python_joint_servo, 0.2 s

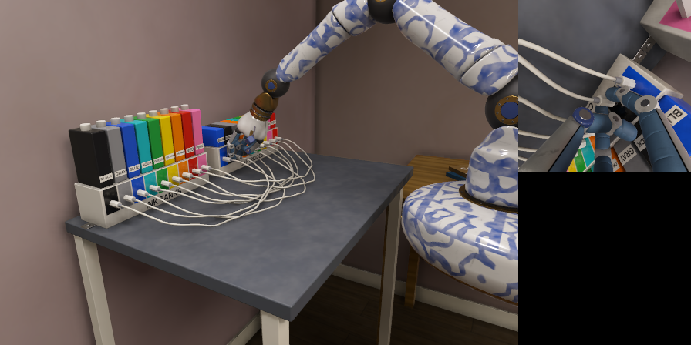R joints 16 48 20 84 -27 20 13, 730 -25 54, 53 3 -85, 85 5 53, 21, tips 0 30 110, 12 4 148, -13 3 148. Torso joints 531. Base. Camera 36 803 352, 57 -76 -31, -81 -59 -4
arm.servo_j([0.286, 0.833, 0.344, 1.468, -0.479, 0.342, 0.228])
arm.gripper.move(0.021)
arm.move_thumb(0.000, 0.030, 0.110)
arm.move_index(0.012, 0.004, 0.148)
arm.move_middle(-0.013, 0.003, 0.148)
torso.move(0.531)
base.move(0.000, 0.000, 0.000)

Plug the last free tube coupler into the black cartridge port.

arm.servo_j([0.285, 0.848, 0.349, 1.439, -0.477, 0.357, 0.221])
arm.gripper.move(0.006)
arm.move_index(0.002, 0.004, 0.143)
arm.move_middle(-0.002, 0.003, 0.144)
